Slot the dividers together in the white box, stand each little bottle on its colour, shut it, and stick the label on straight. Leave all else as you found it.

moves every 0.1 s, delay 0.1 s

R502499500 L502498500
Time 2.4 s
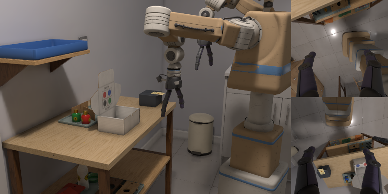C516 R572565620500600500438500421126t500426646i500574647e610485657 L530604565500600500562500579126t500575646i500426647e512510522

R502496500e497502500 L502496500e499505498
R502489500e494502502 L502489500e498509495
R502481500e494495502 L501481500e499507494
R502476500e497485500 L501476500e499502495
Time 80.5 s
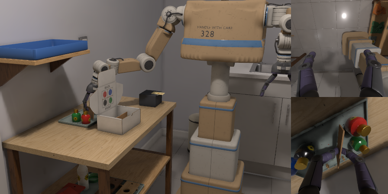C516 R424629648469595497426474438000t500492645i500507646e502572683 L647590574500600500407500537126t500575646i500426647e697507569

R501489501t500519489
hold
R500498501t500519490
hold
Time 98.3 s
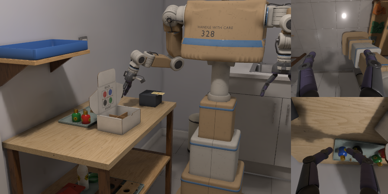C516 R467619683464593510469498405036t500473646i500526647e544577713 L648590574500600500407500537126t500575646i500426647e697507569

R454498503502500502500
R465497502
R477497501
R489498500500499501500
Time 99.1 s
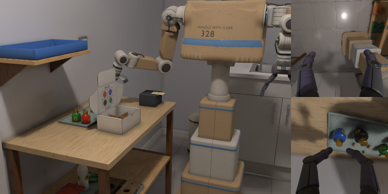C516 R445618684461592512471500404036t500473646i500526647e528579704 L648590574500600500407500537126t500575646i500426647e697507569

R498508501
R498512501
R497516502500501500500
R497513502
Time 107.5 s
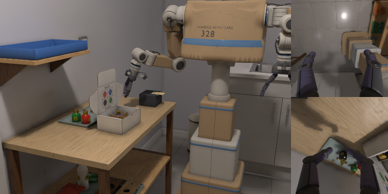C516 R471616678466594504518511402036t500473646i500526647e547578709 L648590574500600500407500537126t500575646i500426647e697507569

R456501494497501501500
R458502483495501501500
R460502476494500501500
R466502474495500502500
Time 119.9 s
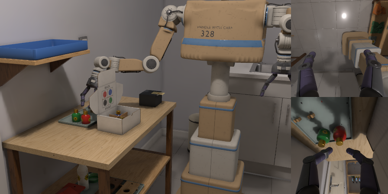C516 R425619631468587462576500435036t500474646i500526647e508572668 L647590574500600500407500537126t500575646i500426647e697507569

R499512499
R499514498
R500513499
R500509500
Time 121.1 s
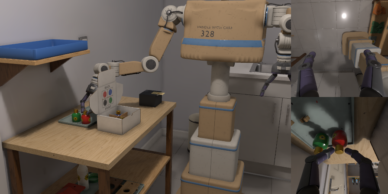C516 R424627630467587462576500435025t500479646i500521646e507573671 L647590574500600500407500537126t500575646i500426647e697507569

Rt500505500i500495500
Rt500501500i500499500
Rt500506498i500491497
Rt500512495i500482492
Rt500516493i500476489
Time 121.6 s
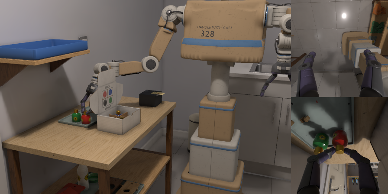C516 R424627630467587462576500435018t500483646i500518647e507573671 L647590574500600500407500537126t500575646i500426647e697507569

R501497501
R501492501t500516493i500477490
R501487501
R501484501
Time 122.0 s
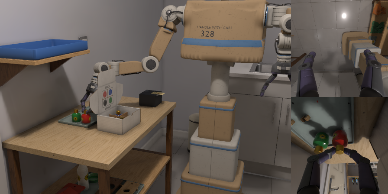C516 R424625630467587462576500435017t500484645i500517646e507573671 L647590574500600500407500537126t500575646i500426647e697507569

R501484501
R501489501
hold
hold
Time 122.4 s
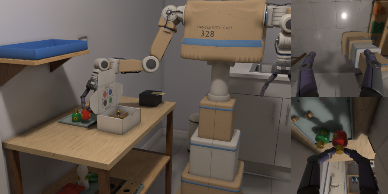C516 R424621630467587462576501435017t500484645i500517646e507573670 L647590574500600500407500537126t500575646i500426647e697507569

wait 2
R500498500
hold
R501497500
hold
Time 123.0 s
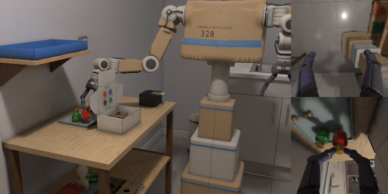C516 R424621630467587462576500435017t500484645i500517646e507572670 L647590574500600500407500537126t500575646i500426647e697507569

hold
hold
R504496508501501500500
R507493516502503500500
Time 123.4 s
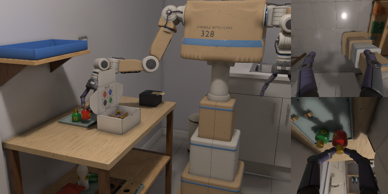C516 R424620630467587462576501435017t500484645i500517646e507572670 L647590574500600500407500537126t500575646i500426647e697507569

R512489527504506500500
R516486536506508501500
R519486542507509502500
R521487544507509502500
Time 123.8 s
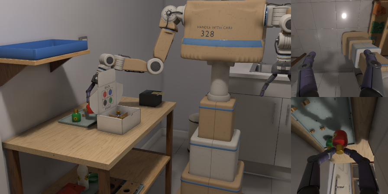C516 R429616643463588472569506428017t500484645i500517646e514576672 L647590574500600500407500537126t500575646i500426647e697507569

R522489546508510502500
R524492546509510503500
R526495543508509503500
R530496542508510503500
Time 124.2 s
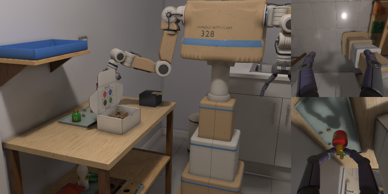C516 R439612663456589489558518421017t500484645i500517646e525580681 L647590574500600500407500537126t500575646i500426647e697507569

R534498537507509503500e530500553
R539500531505508503500
R542500518503507501500
R544501506501506499500
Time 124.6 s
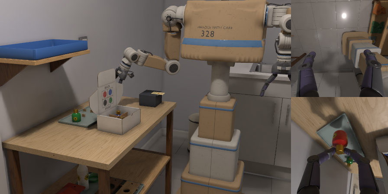C516 R455612678451587503546528416017t500484645i500517646e539580703 L648590574500600500407500537126t500575646i500426647e697507569

R544501492498506497500
R541499479496505496500
R534495468495505495500
R527492461494505496500
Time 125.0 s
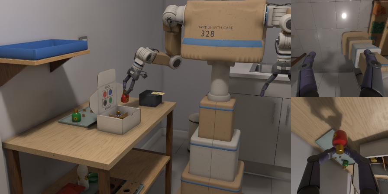C516 R474612673455589505539524411017t500484645i500517646e542574719 L648590574500600500407500537126t500575646i500426647e697507569

R517489457493504497500
R507486455492503499500
R496484455492502501500
R487484457492502502500
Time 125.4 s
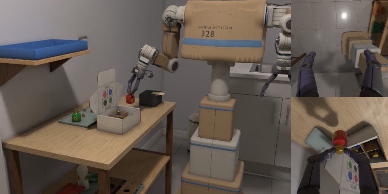C516 R480607653457590498534514407017t500484645i500517646e537579709 L648590574500600500407500537126t500575646i500426647e697507569

R480489458493502502500
R476495458494501502500
R473500459494501501500
R472502459495501501500
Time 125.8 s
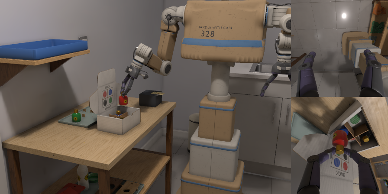C516 R470604634454588491531506405017t500484645i500517646e525580695 L648590574500600500407500537126t500575646i500426647e697507569

R473505462496501501500
R476509467496501501500
R482518475496501501500
R489526484
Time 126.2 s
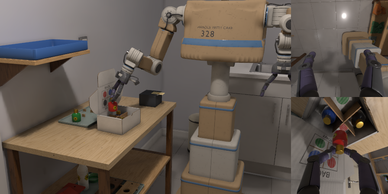C516 R459608617453587487529501404017t500484645i500517646e511577685 L647590574500600500407500537126t500575646i500426647e697507569

R495532494
R499534500
R501529502
R501522502
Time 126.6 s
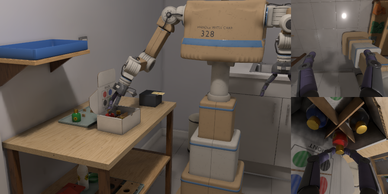C516 R457622614452587487528501404017t500484645i500517646e502572687 L647590574500600500407500537126t500575646i500426647e697507569

R500513501
R501507501t500512495i500482493
Rt500504499i500494498
Rt500499500i500501500
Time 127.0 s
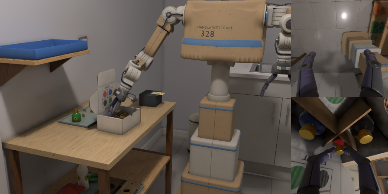C516 R457628614452587486529500404017t500484645i500517646e499571688 L647590574500600500407500537126t500575646i500426647e697507569

Rt500497500i500503500
Rt500497500i500503500
hold
Rt500498500
Rt500498500
Ri500501500
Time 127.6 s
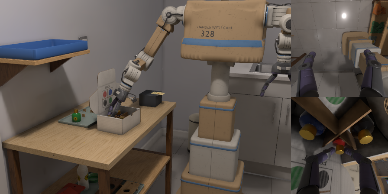C516 R457628614452587486529500404026t500479646i500521646e499571689 L647590574500600500407500537126t500575646i500426647e697507569

Rt500499500
Rt500499500
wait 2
R500489501
R499479501
R500473501
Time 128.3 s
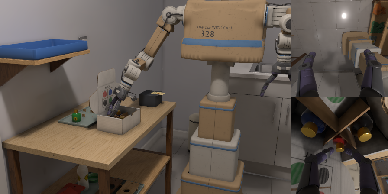C516 R457626614452587486529500404028t500478646i500522646e500571688 L647590574500600500407500537126t500575646i500426647e697507569

R501471501
R501473501
R501477502t500496500i500504500
R505486507
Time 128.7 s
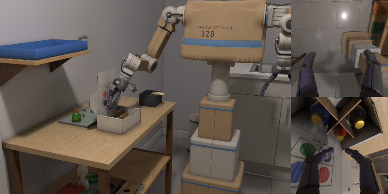C516 R457613615453587485529500404028t500477646i500522646e505574686 L648590574500600500407500537126t500575646i500426647e697507569

R510496514500499500500
R519500525500498500500
R526501534500497500500
R529502540499497500500
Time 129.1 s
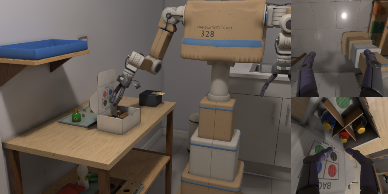C516 R461612620453587485531500405035t500474646i500525646e511577690 L647590574500600500407500537126t500575646i500426647e697507569

R529503543499497500500
R526504544500496500500
R523506545501496499500
R517509547501495499500
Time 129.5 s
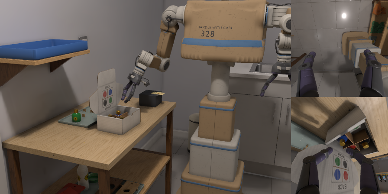C516 R475614641454587481537499407036t500474646i500526646e524577710 L648590574500600500407500537126t500575646i500426647e697507569

R508511546501495499500e536488533
R497514545501494500500e539492518
R487517543502493501500e523491516
R477518539502492501500e499488520
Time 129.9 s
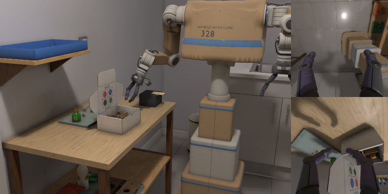C516 R477620661457587478545500411036t500474646i500526646e540572724 L648590574500600500407500537126t500575646i500426647e697507569

R467516532500492502500e482488519
R460513521500492502500e472493510
R456510510500493502500
R454505498499494502500
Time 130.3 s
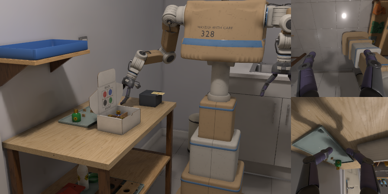C516 R462627672457586473556502417036t500474646i500526646e535567732 L648590574500600500407500537126t500575646i500426647e697507569

R454501488499495502500
R454497481499496501500
R457494476499496501500
R460492471499496501500
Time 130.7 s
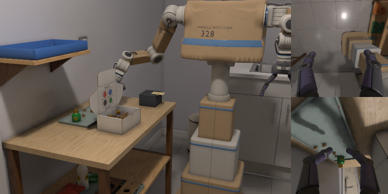C516 R441627666458585469562502421036t500474646i500526646e516567726 L647590574500600500407500537126t500575646i500426647e697507569

R462490468499496501500
R464488467499496501500e464494467
R465487466498496501500e466491465
R468487468498496501500e469488466
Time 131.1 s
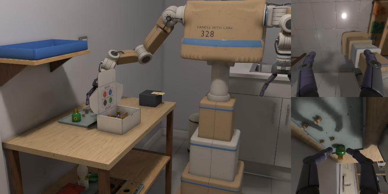C516 R424624651459584464567501426036t500474646i500526646e498565714 L647590574500600500407500537126t500575646i500426647e697507569

R471486471499496501500
R478488477
R487492486499499500500
R494494493
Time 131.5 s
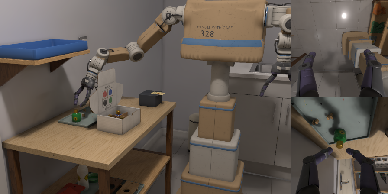C516 R412620640461583461570500429036t500474646i500526646e486559700 L647590574500600500407500537126t500575646i500426647e697507569

hold
hold
hold
hold
hold
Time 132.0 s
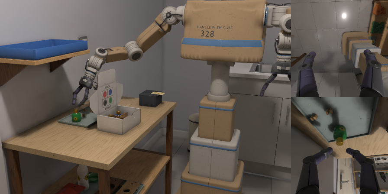C516 R411619639461583461570499429036t500474646i500526646e484558698 L647590574500600500407500537126t500575646i500426647e697507569

R502499500
hold
hold
R502498501
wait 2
R501502500
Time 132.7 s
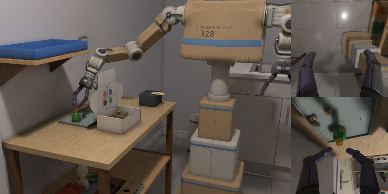C516 R411619638461583461570499429036t500474646i500526646e485558698 L647590574500600500407500537126t500575646i500426647e697507569

R500506499
R499511498
R499513498501500501500
R499511499
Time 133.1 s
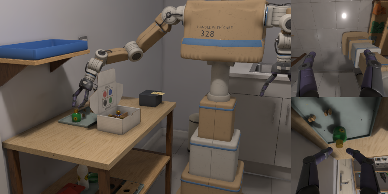C516 R411623638461583461570499429036t500474646i500526646e484558697 L647590574500600500407500537126t500575646i500426647e697507569

R500508500
R501503500
hold
hold
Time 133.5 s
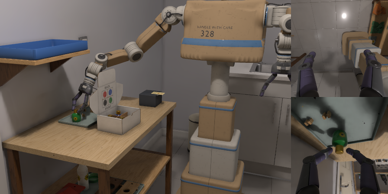C516 R410627637461583461570500429036t500474646i500526646e484559695 L647590574500600500407500537126t500575646i500426647e697507569

Rt500505500i500495500
hold
Rt500505500
Rt500505500i500495500
Rt500504500i500495500
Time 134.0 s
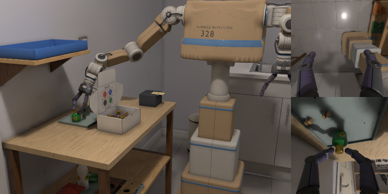C516 R410627637461583461570501429027t500479646i500521646e484559695 L647590574500600500407500537126t500575646i500426647e697507569

Rt500505500i500495500
Rt500501500i500499500
Rt500506498i500491497
Rt500511495i500482492
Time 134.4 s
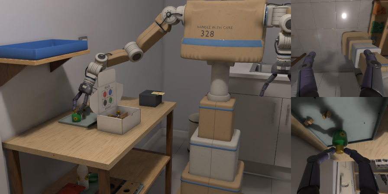C516 R410627637460583461570501429020t500482646i500518647e484559695 L647590574500600500407500537126t500575646i500426647e697507569

Rt500516493i500476489
R501497501
R501492501
R501486501t500515494
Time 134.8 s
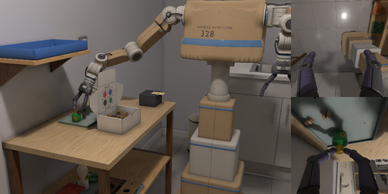C516 R410627637461583461570500429017t500483645i500517646e484559695 L647590574500600500407500537126t500575646i500426647e697507569

R502483500
R502484500
R501490501
hold
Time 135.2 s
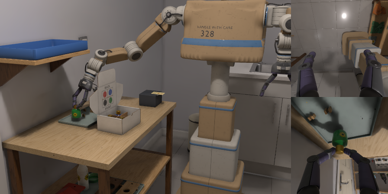C516 R410621637460583461571501429017t500483645i500517646e484558697 L647590574500600500407500537126t500575646i500426647e697507569

hold
hold
R507494505500497501500
R514489511500495502500
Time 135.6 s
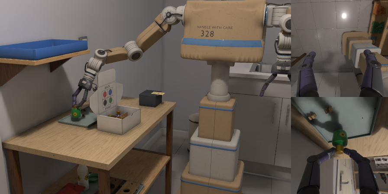C516 R410621637461583461571501429017t500483645i500517646e484558697 L647590574500600500407500537126t500575646i500426647e697507569

R523485520500493503500e513507528
R531483526499490503500e518507535
R536485531500489503500
R539489533500489503500
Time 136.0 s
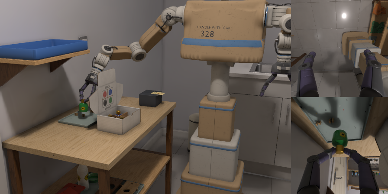C516 R421615646462581456579504439017t500483645i500517646e490560709 L647590574500600500407500537126t500575646i500426647e697507569

R542494533500489502500
R544497533501489501500
R543499531501490500500
R544500529501490499500e533499526
